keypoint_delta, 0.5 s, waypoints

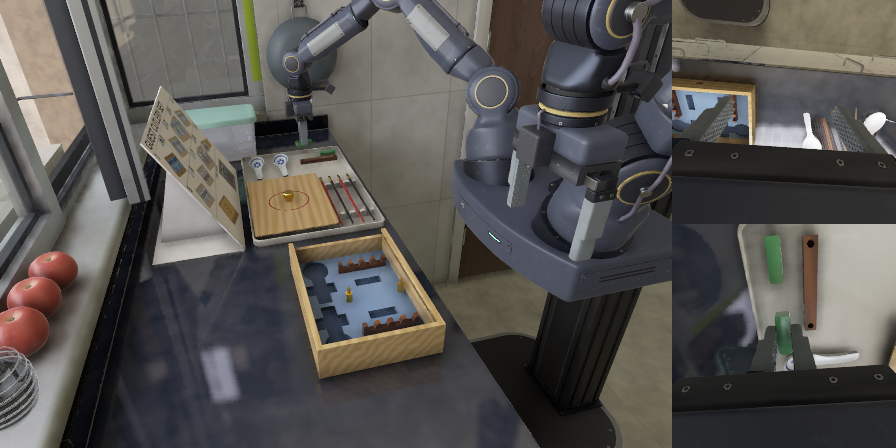R -115 490 1292, 0 100 1, 23 1 -97, 15. L 231 280 452, 0 100 0, 23 0 -97, 110. Base. Camera 557, -2 52 85, 100 4 0

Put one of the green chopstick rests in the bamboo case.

R528463386504500485497500514 L500500500500500499500500499 B500500500
